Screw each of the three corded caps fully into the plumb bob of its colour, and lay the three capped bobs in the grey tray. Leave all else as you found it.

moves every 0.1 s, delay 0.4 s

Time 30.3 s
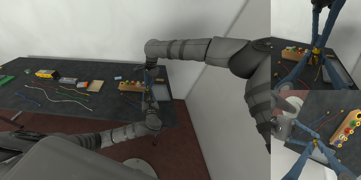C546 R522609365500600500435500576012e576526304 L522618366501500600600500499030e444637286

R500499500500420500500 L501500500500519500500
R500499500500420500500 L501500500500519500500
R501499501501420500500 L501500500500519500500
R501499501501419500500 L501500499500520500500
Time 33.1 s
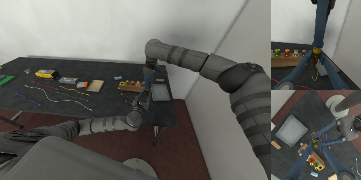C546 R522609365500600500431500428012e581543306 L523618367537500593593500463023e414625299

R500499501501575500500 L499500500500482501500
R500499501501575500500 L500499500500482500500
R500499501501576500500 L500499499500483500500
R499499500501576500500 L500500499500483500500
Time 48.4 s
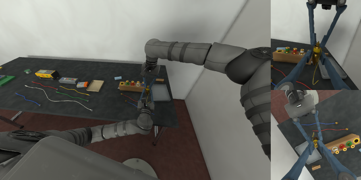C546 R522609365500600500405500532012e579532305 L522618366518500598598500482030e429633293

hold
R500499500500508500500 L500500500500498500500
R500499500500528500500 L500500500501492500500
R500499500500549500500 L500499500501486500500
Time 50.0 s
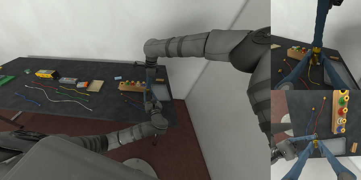C546 R522609365500600500506500600013e572520303 L522618366483500599599500517024e454638283

hold
hold
R500500500500500500516
hold
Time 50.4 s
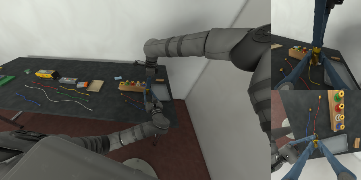C546 R522609365500600500514500599012e571519302 L522618366481500598598500519024e455638282

hold
hold
hold
hold
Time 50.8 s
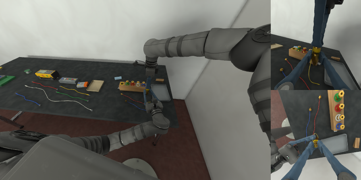C546 R522609365500600500514500599012e571519302 L522618366481500598598500519024e456638282

R500497500
R501484499500499500500
R506471497500495500500 L501500501500500499500
R523470490500480500500 L507503507499502492500
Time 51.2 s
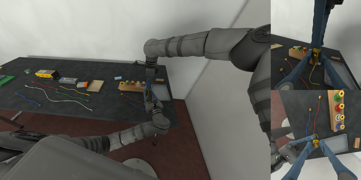C546 R522609365500600500514500599028e571519302 L522618366481500598598500519024e456638282

R541477482500463500500 L514507515498505483500e505497507
R556488475500449500500 L524512524494511473500e499496512
R563494472500442500500 L530515530490518467500
R565497471500440500500 L532515532486528467500
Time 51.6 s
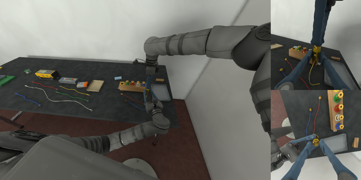C546 R522605365500600500512500599028e572517302 L522618366481500598598500519024e456638282

R566498471499439500500 L531513530486535470500
R567498471499439500500 L529510528485539471500
R567498470499439499500 L527508524484537471500
R567498470499440499500 L524507523476527470500
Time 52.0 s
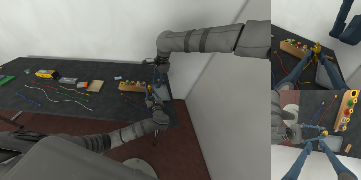C546 R537599358500600501466499594028e590515296 L528622373491509599597477510024e456637285

R567498470499440499500 L520507521468515472500e481477535
R567498471499439499500 L517508518460503476500
R567499470499439499500 L514508516456493481500
R567499470499439499500 L512508513455484486500
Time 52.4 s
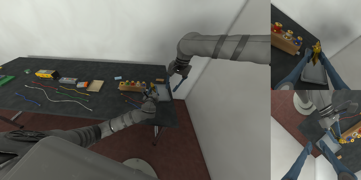C546 R558598349500600501415499553028e612522286 L538626382533521592583447482024e439632297

R566499471499440499500 L511508510455478491500
R559499474499446499500 L510508508457474494500
R549499478500455499500 L509509508459470497500
R536499484500467500500 L508510508461467500500
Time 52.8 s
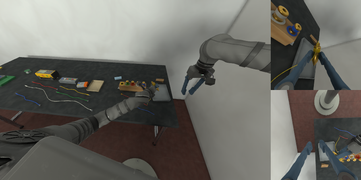C546 R579598340500600501401500489028e629530273 L543629389550541576562422501024e437626307

R524499489500478500500 L508511508463465502500
R513500494 L510512509466464504500
L511514510469464505500
L514517511475470504500
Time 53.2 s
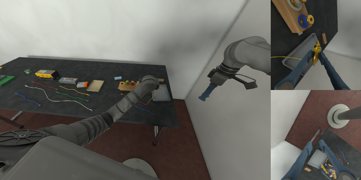C546 R598597332500600500424500435028e640538259 L546632393538570560548429552024e460622310

L514519513482478502500
L511517512489487500500
L507512510494493499500
L503507506
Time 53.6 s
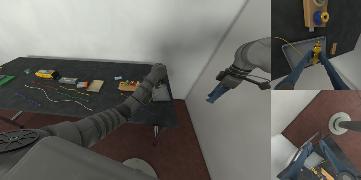C546 R604597329499600500438500421028e642541254 L549636397517591538521459589024e485606315

L501503504
L500501502500499500500
hold
L500499501
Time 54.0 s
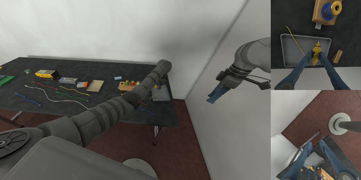C546 R604597329500600500438500421028e642541254 L553642400509597524503475597024e494589321

hold
L500499500
hold
hold
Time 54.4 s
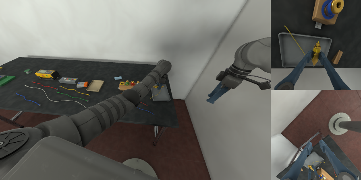C546 R604597329500600500438500421028e642541254 L554643401509597524502476597024e494587322

hold
L500503500
L499508500
L499514499
L498518499
L499518499
